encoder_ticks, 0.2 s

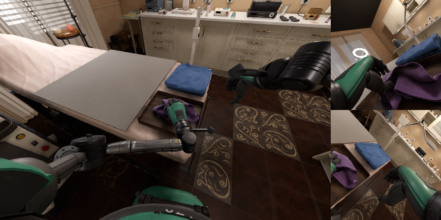R joints 94 66 -81 131 53 -73 63, 489 -169 997, 13 1 -99, 99 9 13, 50, tips 15 15 125, 21 79 125, 4 80 125, -12 80 122, -28 82 109. L joints 44 19 -79 103 -44 -100 89, 515 36 855, 67 27 -69, -64 -25 -73, 27, tips 15 -26 124, 21 -68 125, 4 -68 125, -12 -69 122, -28 -70 109. Torso joints 235. Base. Head 10 42. Camera 140 14 1282, 63 13 -76, 17 -98 -2
3113,2802,1127,3533,2651,1219,2767,50,15,15,125,21,79,125,4,80,125,-12,80,122,-28,82,109,2552,2262,1150,3215,1543,914,3063,27,15,-26,124,21,-68,125,4,-68,125,-12,-69,122,-28,-70,109,235,0,0,2048,2162,2526

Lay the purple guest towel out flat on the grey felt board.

3113,2801,1127,3533,2652,1219,2767,50,15,14,125,21,79,125,4,79,125,-12,80,122,-28,83,109,2557,2266,1158,3205,1550,930,3066,27,15,-26,124,21,-68,125,4,-68,125,-12,-68,122,-27,-71,109,235,0,0,2048,2162,2526
